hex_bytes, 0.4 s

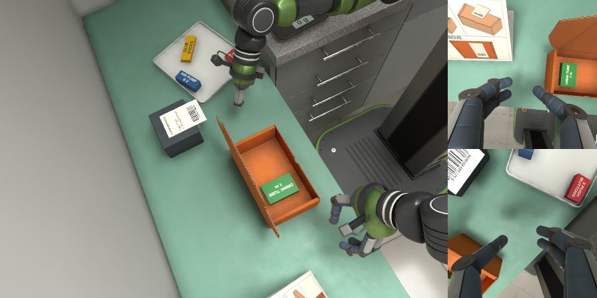R -46 754 490, -8 99 14, 31 -11 95, 47, tips 0 -33 145, 12 31 146, -12 32 146. L 146 690 104, -31 94 -15, -43 0 90, 33, tips 0 26 145, 12 -24 146, -12 -25 147. Base. Camera 1656, -12 91 39, 99 13 0

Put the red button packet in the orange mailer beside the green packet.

A33BB09A07157ABB0B9F6800800800800800800800800800800800800800800800BCE800800800800800800800800800800800800
